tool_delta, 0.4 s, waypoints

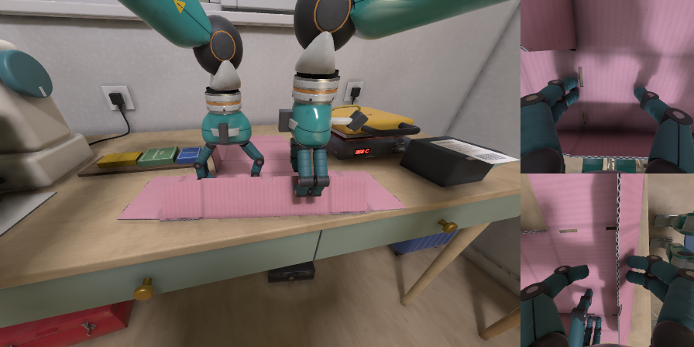R 75 184 276, 0 100 9, 4 9 -100, 47, tips 0 -32 129, 12 31 130, -12 32 130. L -62 209 318, 0 100 2, 100 0 4, 80, tips 0 48 145, 12 -49 146, -12 -49 146. Base. Head 0 31. Camera 988, 0 52 85, 100 0 0

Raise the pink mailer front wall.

R500483516491500500485t500500500i500496499m500495500 L499498514498499501499t500500501i500502500m500502501 B500500500
